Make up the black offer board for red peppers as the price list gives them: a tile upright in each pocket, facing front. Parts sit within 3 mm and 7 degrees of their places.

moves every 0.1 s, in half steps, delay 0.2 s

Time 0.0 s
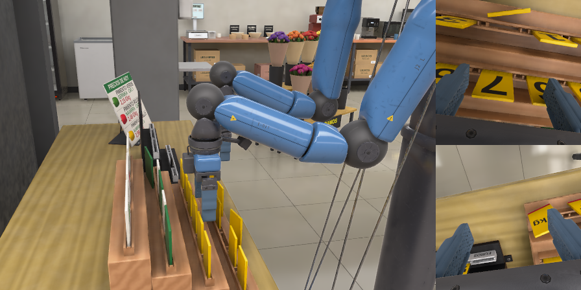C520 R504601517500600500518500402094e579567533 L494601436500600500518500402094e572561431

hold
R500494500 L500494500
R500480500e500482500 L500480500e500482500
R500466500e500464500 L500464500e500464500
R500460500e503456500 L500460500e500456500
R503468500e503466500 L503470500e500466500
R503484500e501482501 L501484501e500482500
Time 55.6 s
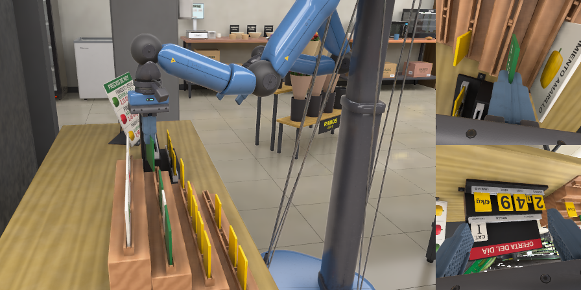C520 R510581606445566449566498425094e623547634 L457581488498600499406498466004e531543512

L507486604498506514500
L495498606499508504500
L485506605500506497500
L480512604503506494500
L479512606502508491500
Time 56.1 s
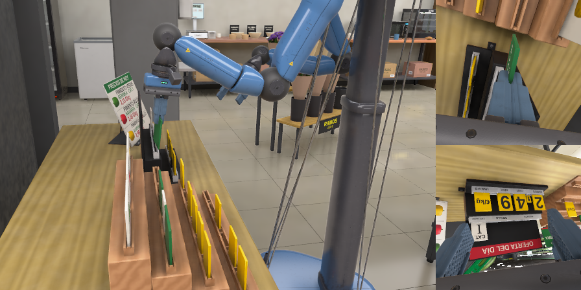C520 R511581606444565449566498425094e623547634 L459576515487599496405487472004e539550523

L480508607502508491500
L483504607504506490500
L480504607504506490500
L477508604502506491500
L474512596503504494500
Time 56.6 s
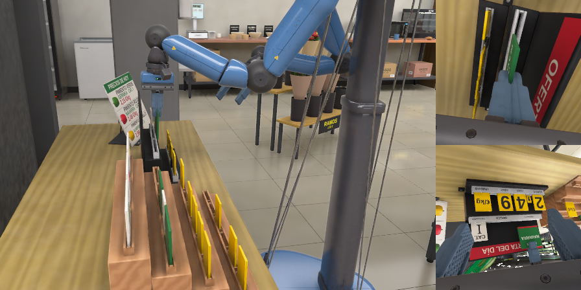C520 R510581606445566449566498425094e623547634 L453579544496600499403496477004e532546533

L473512576
L480512552
L487510529500500500500
L493506513
L496500504
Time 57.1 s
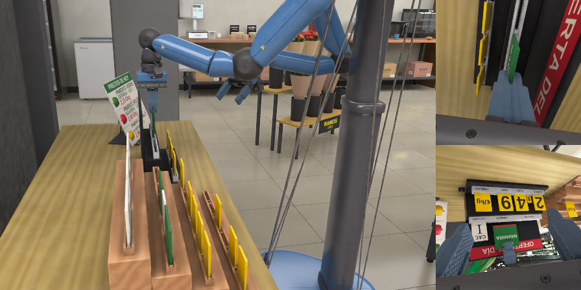C520 R510581606445566449566498425094e623547635 L447583565500600500402500480004e523538543

hold
hold
hold
L500510500
L499518499
L499526499
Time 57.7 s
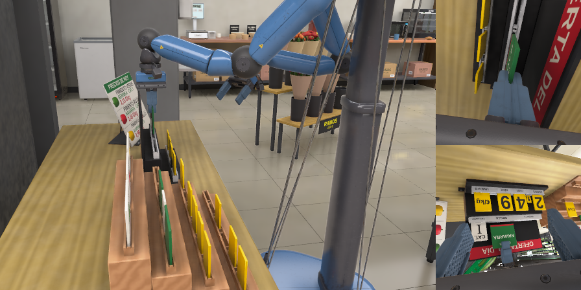C520 R511581606445566449566498425094e623547634 L446583566500600500402500480004e522537544

L500528500
L501526501
L500522500
L500512500
hold
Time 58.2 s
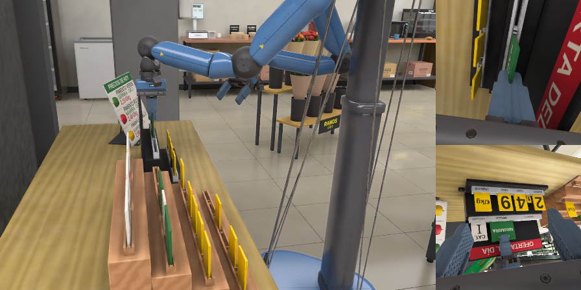C520 R511581606445566449566498425094e623547634 L446590566500600500402500480004e522537544

hold
L501502499500500500510
L501502499501500499506
hold
L500502500
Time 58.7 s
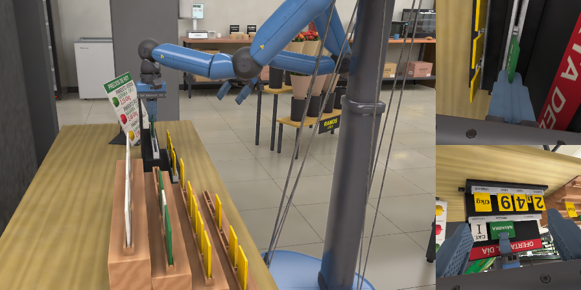C520 R511581606445565449566498425094e623547634 L446591566500600500402500480004e523538544

hold
hold
hold
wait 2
L500482500500500500516
L500464500
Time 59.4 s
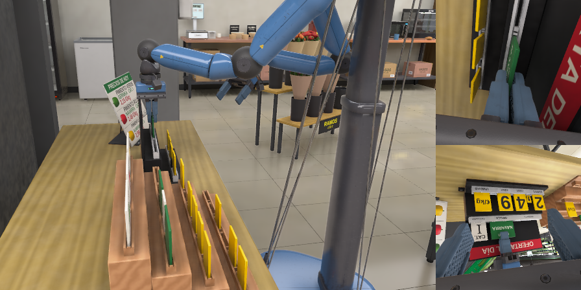C520 R511581606445565449566498425094e623547634 L446591566500600500402500480009e522538544

L501456499
L507458495
L518460481
L530464462499500501500
L536470438498500511500
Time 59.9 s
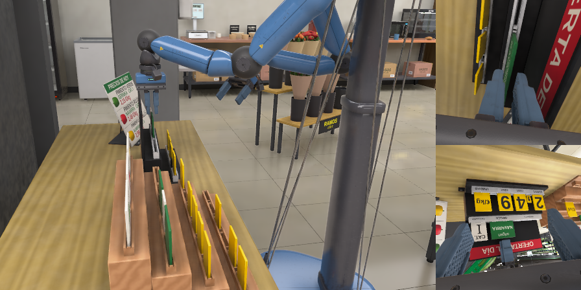C520 R511581606445566449566498425094e623547634 L446583565500600500402500480023e522537544

L538476418495500523516
L534482404494500521500
L528488398496500513500
L520494396498500509500
L514498396
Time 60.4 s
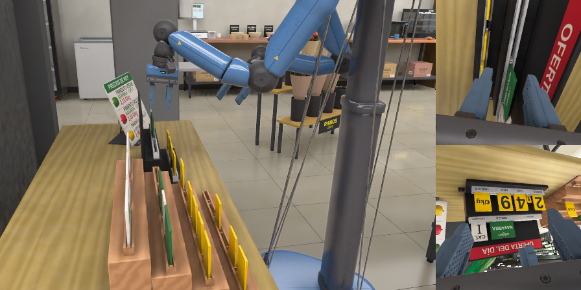C520 R511581606445565449566498425094e623547634 L455575547487599497403487480041e535547536

L511500396499500501500
L510498395
L508498393
L505498394
L503498394500500497500
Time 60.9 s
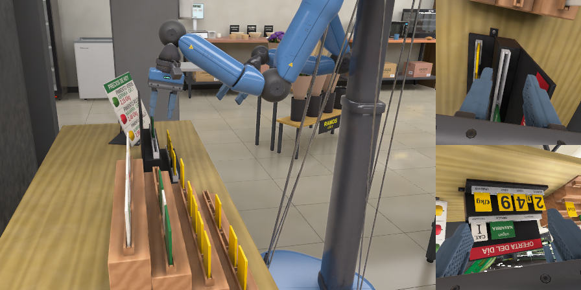C520 R510581606445565449566498425094e623547634 L459574518483598497403483480041e541551525

L498496395
L496494395498498496500
L494492397500498494500
L491490397501500493500
L487490399502500489500
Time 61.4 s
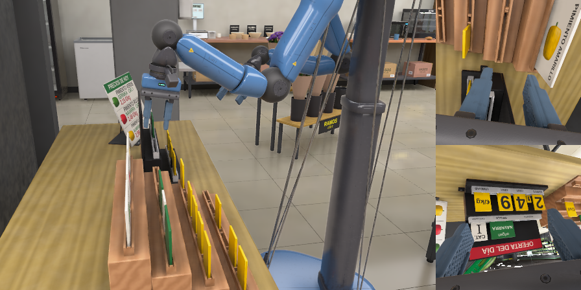C520 R511581606445565449566498425094e623547634 L460573489485599497403485480041e538548514

L483490397502500483500
L482492399502500480500
L482496399
L480500403500500497500
L484504423
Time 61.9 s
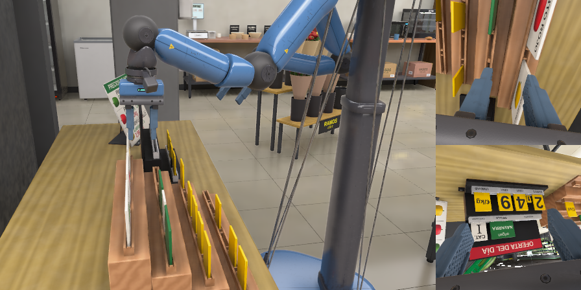C520 R511581606445565449566498425094e623547634 L456571461499600500402499480041e524534498

L489506444
L494504468
L496502483
L497502494
hold
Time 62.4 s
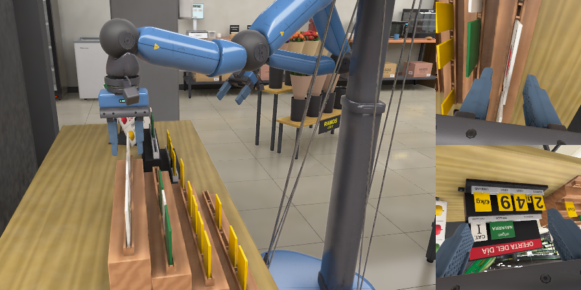C520 R511581606445566449566498425094e623547634 L453572442500600500402500480041e518522487

hold
hold
L500510500
L500524500500498500484
L501534501
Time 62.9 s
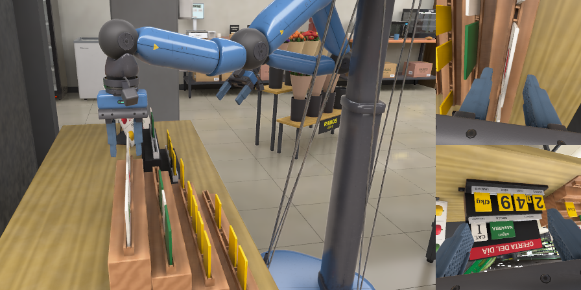C520 R510581606445566449566498425094e623547634 L452572441500600500402500480041e518522486

L501538501
L500530500
L500520500
hold
hold
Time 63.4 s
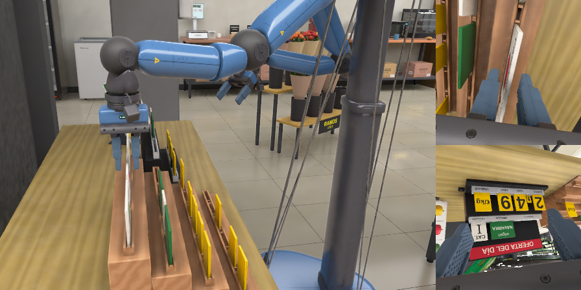C520 R510581606445566449566498425094e623547634 L452581441500600500402500479025e518522486

L500500500500500500476
hold
hold
L500498500
hold
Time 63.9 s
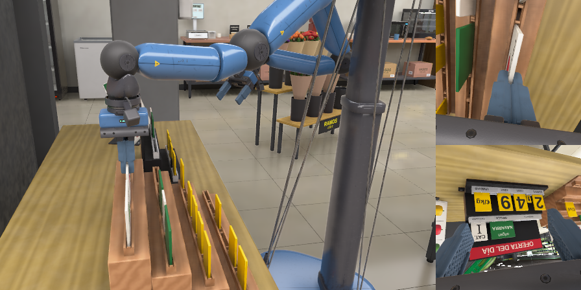C520 R511581606445565449566498425094e623547634 L452582441500600500402500479004e518522486

hold
L500482500
L500466500
L501460501
L504462504
L513464518500500503500
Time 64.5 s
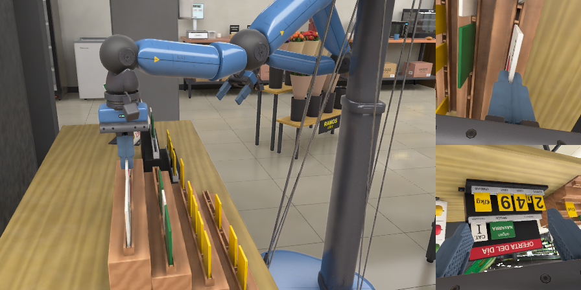C520 R510581606445566449566498425094e623547634 L452578441500600500402500479004e518522486

L524464533497500506500
L536470549496500513500
L542472561497500519500
L543480575497500521500
L539486588497500524500
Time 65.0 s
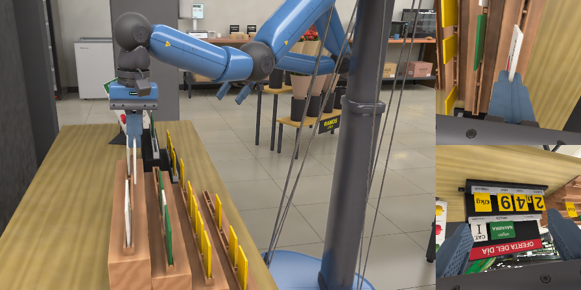C520 R510581606445566449566498425094e623547634 L457569447494600498402494479004e525532492

L528496596497500519500
L516506604499502510500
L504514607
L496518605
L492522604501500499500
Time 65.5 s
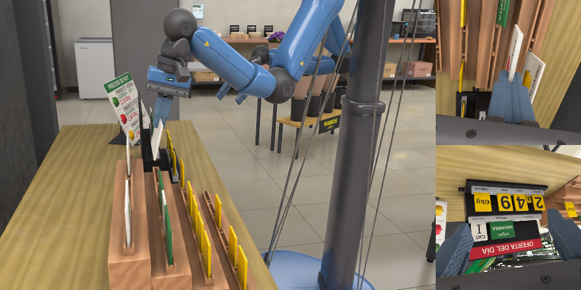C520 R511581606445565449566498425094e623547634 L466566472477597494405476480004e541548508

L490524602501500496500
L487524602501500493500
L483524601502500491500
L480526601504500490500
L479526600504500487500
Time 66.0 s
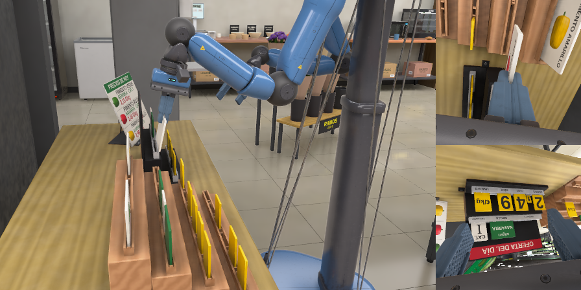C520 R511581606445566449566498425094e623547634 L463572500480598495404479480004e544552520

L471528596505500483500
L466528591506500476500
L468524576505500480500
L475518556504500490500
L484512535
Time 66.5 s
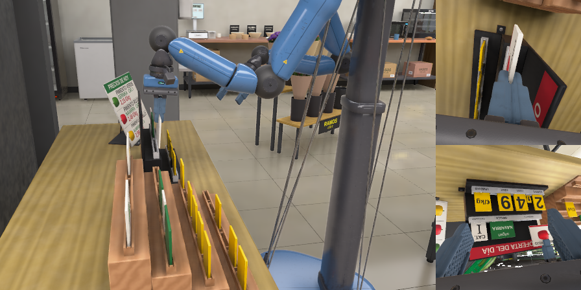C520 R511581606445566449566498425094e623547635 L456580527495600498402495479004e535547528

L494504519
L498500509
hold
hold
L500502500
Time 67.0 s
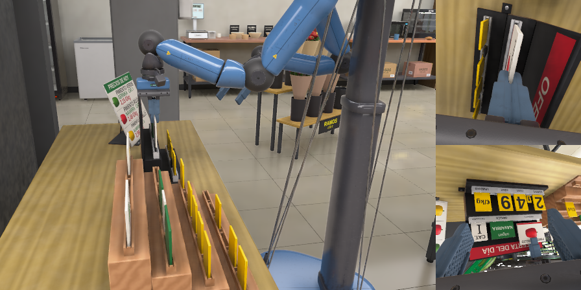C520 R510581606445566449566498425094e623547634 L452583536500600500402500479004e530544531

L500510500501502499500
L500518500
L500524500
L500528500
L500526500
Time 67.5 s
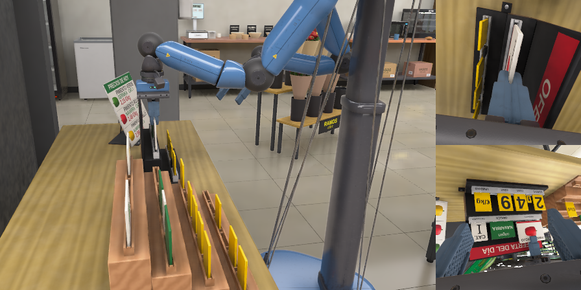C520 R510581606445566449566498425094e623547634 L452585536500600500402501480004e530544531

L501522501
L501512501
hold
hold
L501502499500500497510
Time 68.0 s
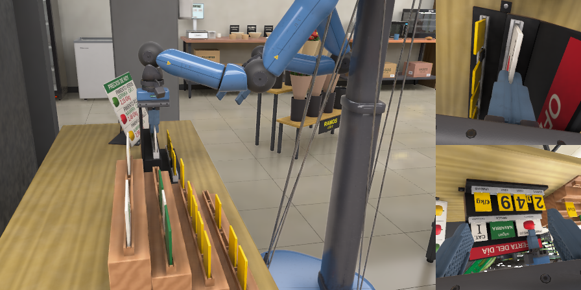C520 R511581606445566449566498425094e623547634 L452591537500600500402500480004e531545531

L501502499500500497506
hold
hold
hold
hold
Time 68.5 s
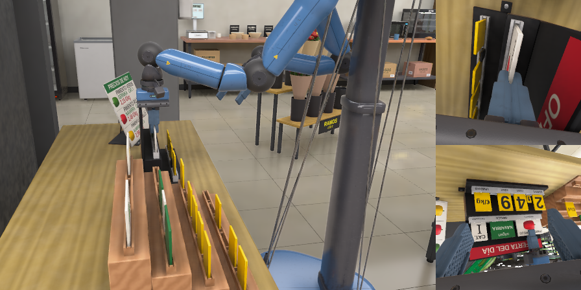C520 R511581606445565449566498425094e623547634 L452591537501600500402501480008e530545531

hold
hold
hold
hold
L500482500500500500516
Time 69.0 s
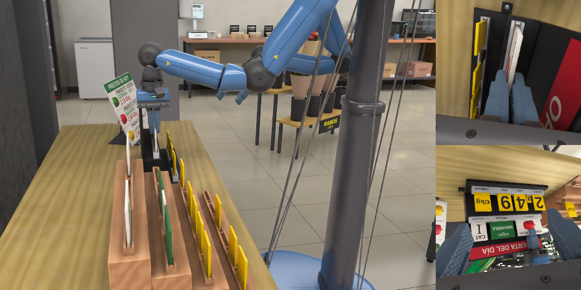C520 R511581606445566449566498425094e623547634 L452591536501600500402501480009e530545531

L500464500
L503458500
L508460500
L524468498497500506500
L544478494496500513540
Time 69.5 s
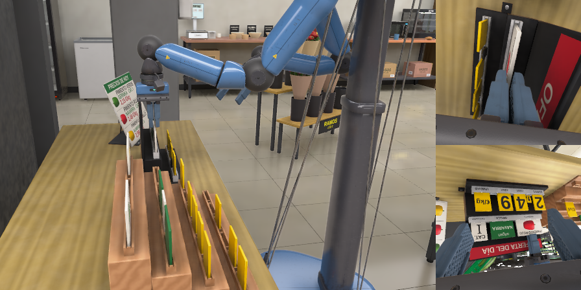C520 R511581606445566449566498425094e623547634 L452585536501600500402501480009e529544531

L570492491497500519540
L590502491497500519540
L597518489498500511540
L589532489499500504500
L568532492499500501500
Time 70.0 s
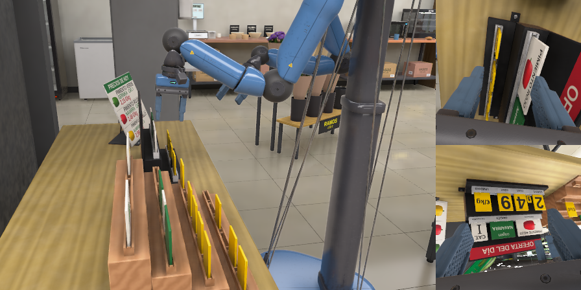C520 R510581606445566449566498425094e623547634 L467580535489599497403488480068e547553530

L544524494
L524514498
L511508500
hold
hold
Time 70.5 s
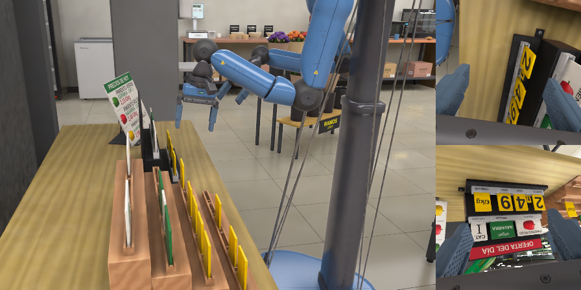C520 R511581606445565449566498425094e623547634 L483587533486599496403486480094e566558529

hold
hold
hold
hold
hold
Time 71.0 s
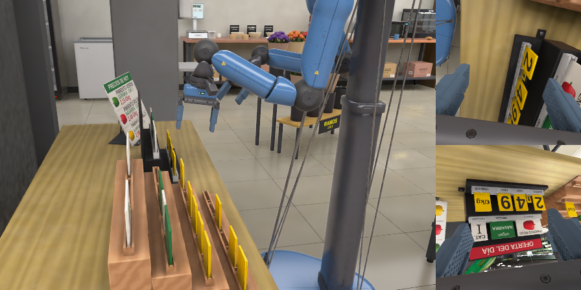C520 R511581606445565449566498425094e623547634 L484587533486599496403486480094e566558529

hold
hold
hold
hold
hold
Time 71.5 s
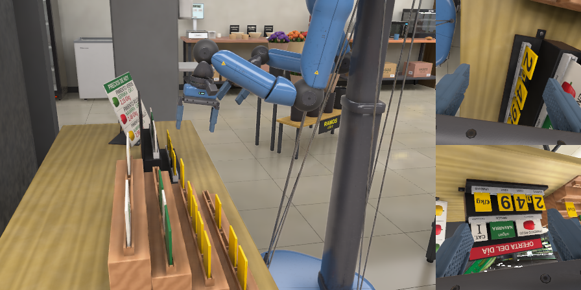C520 R511581606445566449566498425094e623547634 L484587533486599496403486480094e566558529

done
